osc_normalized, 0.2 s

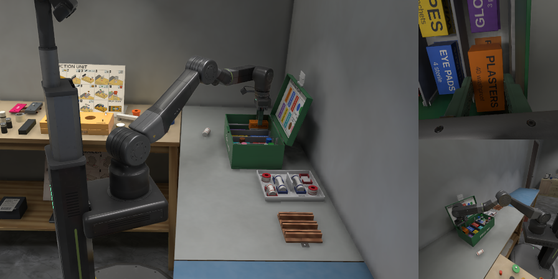R 761 236 900, 0 0 -100, 38 93 0, 39. Base. Camera -279 -1318 1642, 41 81 -42, 90 -43 4

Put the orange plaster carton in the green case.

[0.000, 0.005, -0.182, 0.000, 0.000, 0.000, 0.37, 0.000, 0.000, 0.000]
